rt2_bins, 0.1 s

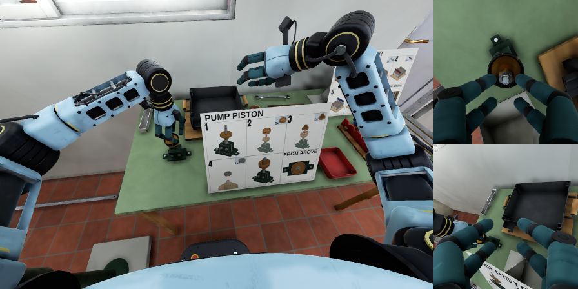R 534 -138 1141, 58 57 -58, 37 -82 -44, 30, tips 19 -23 131, 19 23 131, -19 23 131, -19 -23 131. L 504 112 948, -1 0 -100, 88 -47 -1, 24, tips 19 20 131, 19 -20 131, -19 -20 131, -19 20 131. Base. Camera 126 -8 1372, 60 -6 -80, -10 -99 0

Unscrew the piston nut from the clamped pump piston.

0 128 128 128 128 128 128 185 128 128 128 128 128 128 128 128 128 128 128 128 128 128 128 128 128 128 199 128 128 128 128 128 128 128 128 128 128 128 128 128 128 128
